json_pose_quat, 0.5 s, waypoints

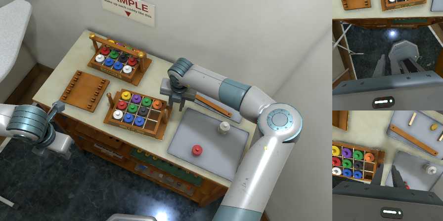R 658 -178 118, 1 0 -100, -17 -98 0, 30. L 393 180 248, 0 0 -100, -23 -97 0, 17. Base. Camera 175 -137 1087, 43 0 -90, 7 -100 3
{"right": {"position": [0.658, -0.178, 0.118], "rotation": [0.000, -0.996, 0.087, -0.005], "gripper": 0.030}, "left": {"position": [0.393, 0.180, 0.248], "rotation": [0.000, 0.993, -0.114, 0.000], "gripper": 0.017}, "base": [0.000, 0.000, 0.000]}

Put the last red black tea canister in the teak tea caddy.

{"right": {"position": [0.510, -0.277, 0.103], "rotation": [0.000, -0.996, 0.087, 0.000]}, "left": {"position": [0.392, 0.180, 0.247], "rotation": [-0.001, 0.993, -0.114, 0.000]}}
